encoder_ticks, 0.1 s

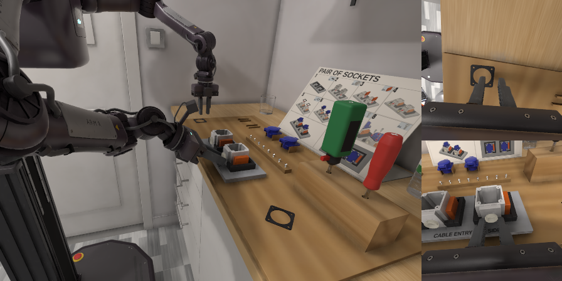R joints 7 58 -73 122 58 -45 -143, 440 -220 42, 85 -8 -52, -9 -100 0, 21. L joints 99 27 -126 81 -59 12 56, 543 180 50, 0 0 -100, 100 1 0, 23. Torso joints 838. Base. Camera 220 -673 317, 36 84 -41, 93 -37 5
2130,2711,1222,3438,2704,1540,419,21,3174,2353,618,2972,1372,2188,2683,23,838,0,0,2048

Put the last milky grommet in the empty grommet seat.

2130,2711,1223,3438,2702,1541,421,36,3174,2353,618,2972,1372,2188,2683,23,838,0,0,2048
